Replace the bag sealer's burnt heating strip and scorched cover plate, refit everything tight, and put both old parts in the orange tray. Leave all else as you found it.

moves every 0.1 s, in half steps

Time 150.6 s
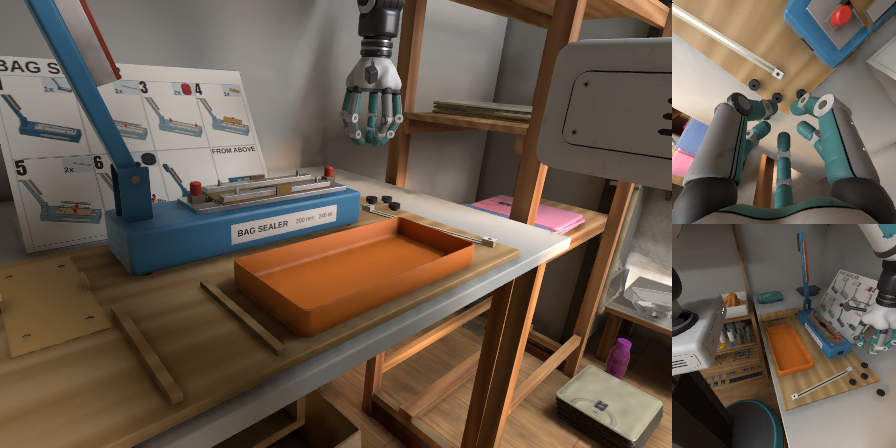C519 R518527457500600500453500588035t500474647i524492647m515520646r485520647l476492647e560404386

Rt500490503i513495504m506508503r494508503l487496504
Rt500470506i533489506m518524506r482525506l458486505
Rt500451504i570478494m529540504r473538504l437480498
Rt500450498i574476482m530541498r471541498l431478484
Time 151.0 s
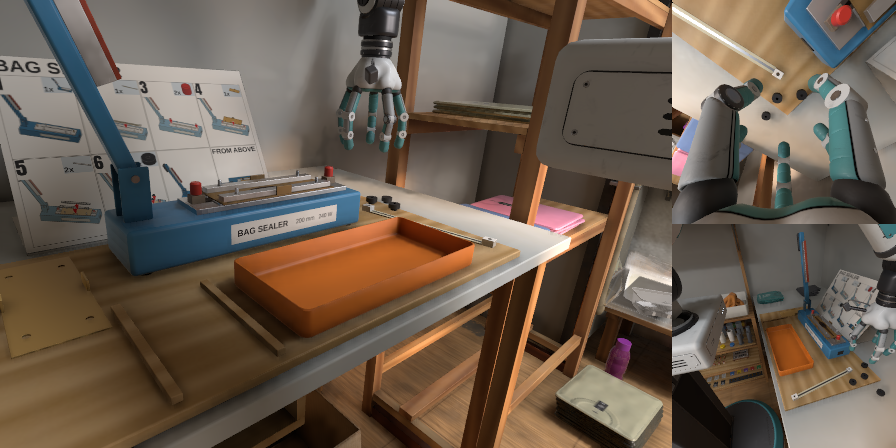C519 R518527457500600500453500588105t500437653i570477652m535548653r465548653l430477652e560404386

Rt500464494i555482479m523532494r477532494l453485482
Rt500481494
Ri510497492l488496491
Rt500497499i505498495l491497493
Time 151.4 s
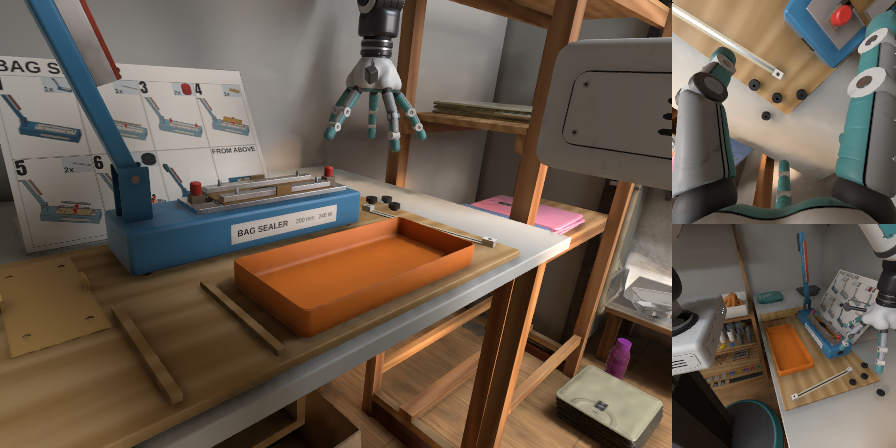C519 R518527457500600500453500588158t500410646i610464632m552572647r448572647l394466634e560404386

hold
Ri502499497l495498496
R501498498t500505500i503499497m499499500r501499500
R498498492t500509500m497496500r503496500
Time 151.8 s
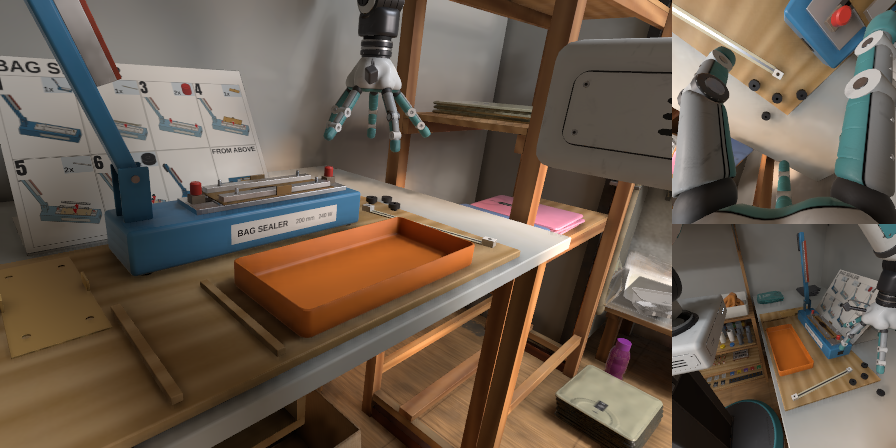C519 R518527457500600500453500588158t500412647i609464632m552572647r448572647l387463629e560404386

R492500485500498500500t500511500m495493500r505493500
R483502473500496500500t500511500m494492500r506492500
R475502463500494500500t500508500m494492500r506491500
R466502453500494500500t500506500m494491500r506491500
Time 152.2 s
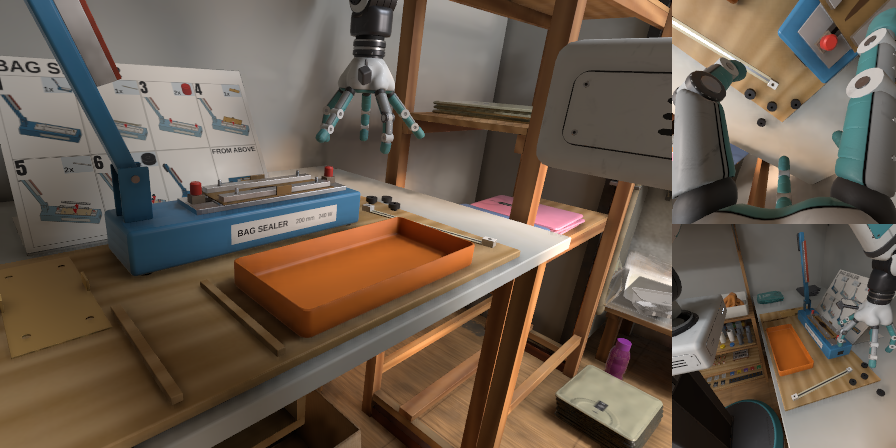C519 R513528451500600500450500587136t500425647i610464631m545562647r455562647l387463629e558403384

R462504447500494500500t500504500m494491500r506491500
R460506446500492502500t500504500m494491500r506491500
R462506445500492502500t500506500m493491500r506491500
R462504443498492500500t500507500m493491500r506491500
